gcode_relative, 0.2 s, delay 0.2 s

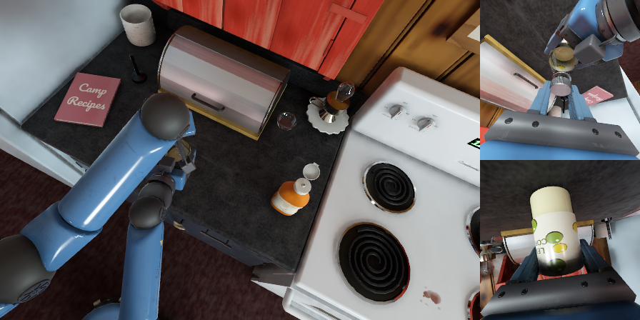R 770 82 97, 87 25 -42, -27 96 0, 73. L 768 83 210, 31 29 -90, -68 73 0, 36. Camera 531 -156 756, 41 10 -90, 44 -89 10

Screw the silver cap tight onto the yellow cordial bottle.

T1 G91 G1 X0.0 Y0.0 Z0.0 A0.0 B0.0 C0.0 S63.6
T2 G91 G1 X0.0 Y-0.4 Z-3.1 A0.0 B0.0 C-12.2 S26.8
